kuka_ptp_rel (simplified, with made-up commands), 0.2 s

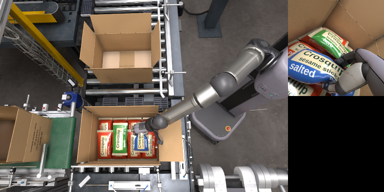R joints 112 1 -19 64 -13 -15 57, 669 -304 146, 13 8 -99, 69 -72 3, 31, tips 13 14 105, 17 58 105, 3 56 105, -11 53 103. Torso joints 776. Camera 701 -195 1095, -20 -24 -95, -70 71 -4

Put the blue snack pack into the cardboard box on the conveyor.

PTP_REL {A1 2.95, A2 0.32, A3 0.51, A4 1.01, A5 -0.09, A6 -1.66, A7 -1.31}
GRIP(27.4)
SET_ring({ring_x 0.0, ring_y -1.3, ring_z 0.1})
